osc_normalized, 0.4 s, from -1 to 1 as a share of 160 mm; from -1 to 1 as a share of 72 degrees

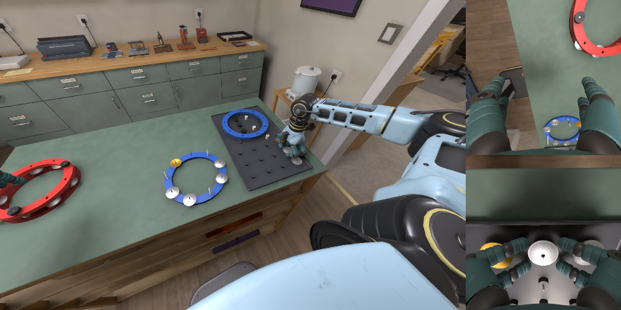R 420 -442 0, 0 0 -100, -100 8 0, 35, tips 19 -26 110, 19 26 110, -19 26 110, -19 -25 110. L 437 342 199, 0 0 -100, 98 -21 0, 112, tips 19 66 131, 19 -66 131, -19 -66 131, -19 66 131. Base. Head -26 49. Camera 123 -35 497, 59 -29 -76, -44 -90 0

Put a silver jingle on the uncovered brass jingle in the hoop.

[0.001, 0.001, -0.004, 0.000, 0.000, 0.000, 0.49, 0.000, 0.020, -0.007, 0.000, -0.027, -0.007, 0.000, -0.029, -0.007, 0.000, 0.024, -0.008, 0.000, 0.000, 0.000, 0.000, 0.000, 0.000, -1.00, 0.000, 0.000, 0.000, 0.000, 0.000, 0.000, 0.000, 0.000, 0.000, 0.000, 0.000, 0.000, 0.000, 0.000, 0.000, 0.000, 0.000]
